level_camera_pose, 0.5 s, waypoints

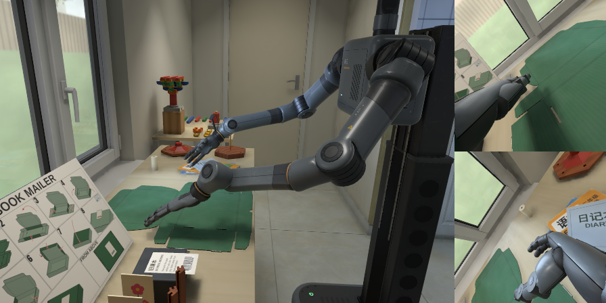R -150 422 1332, -50 32 -81, -55 61 58, 75, tips 17 1 124, 28 92 125, 6 93 125, -17 92 121. L -139 514 868, -4 100 0, 99 4 -10, 28, tips 58 -103 74, 33 -143 97, 6 -153 102, -22 -144 97. Base. Camera 1242, 0 29 96, 100 -1 0
R462605583450532419445561558075t500500500i500500500m500500500r500500500 L465628467496600500599504490028t500500500i500500500m500500500r500500500 B500500500

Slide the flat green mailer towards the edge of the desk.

R452610564455529415444565552075i500499500 L465629467m500500501r500501501
